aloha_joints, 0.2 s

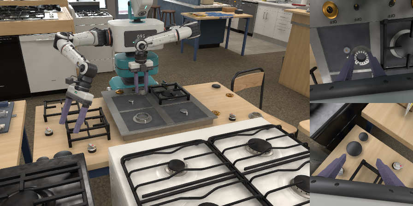R joints 102 44 -116 68 74 -75 -92, 624 -473 917, 24 -43 -87, -87 -49 1, 98. L joints 105 2 -101 99 104 -78 98, 347 -60 921, 0 1 -100, -7 100 1, 43. Torso joints 338. Base. Camera 1678 -459 1529, -84 30 -45, 33 94 2
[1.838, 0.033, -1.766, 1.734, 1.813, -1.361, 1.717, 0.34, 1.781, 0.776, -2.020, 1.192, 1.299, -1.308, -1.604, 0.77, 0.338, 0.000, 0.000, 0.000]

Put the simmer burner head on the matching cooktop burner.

[1.824, -0.085, -1.773, 1.627, 1.824, -1.341, 1.980, 0.26, 1.702, 0.756, -1.973, 0.987, 1.331, -1.121, -1.953, 0.77, 0.338, 0.000, 0.000, 0.000]
